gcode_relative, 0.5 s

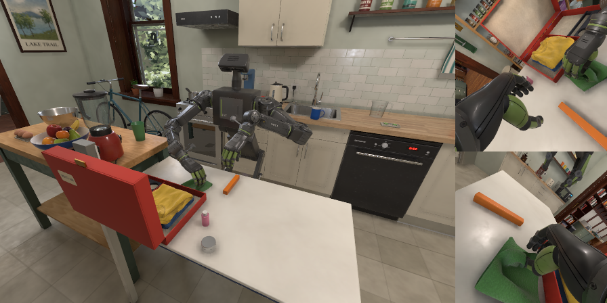R 535 36 842, 6 29 -96, 19 94 29, 20, tips 16 33 123, 21 66 124, 4 69 124, -12 66 121, -28 68 109. L 515 208 999, 0 -1 -100, -94 34 -1, 60, tips 15 -9 124, 21 -84 125, 4 -84 126, -13 -84 122, -28 -87 109. Base. Camera 1263 560 1469, -80 -40 -45, -45 89 1

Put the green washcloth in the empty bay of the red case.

T1 G91 G1 X0.0 Y-0.7 Z1.4 A1.8 B-0.5 C-0.1 S22.5
T1 M100 (thumb) -0.1 -2.3 0.6
T1 M100 (index) 0.0 0.9 1.2
T1 M100 (middle) 0.0 -1.3 0.5
T1 M100 (ring) 0.0 -2.2 0.0
T1 M100 (little) -0.1 -2.1 0.0
T2 G91 G1 X0.0 Y-0.1 Z0.0 A0.0 B0.0 C0.0 S59.7
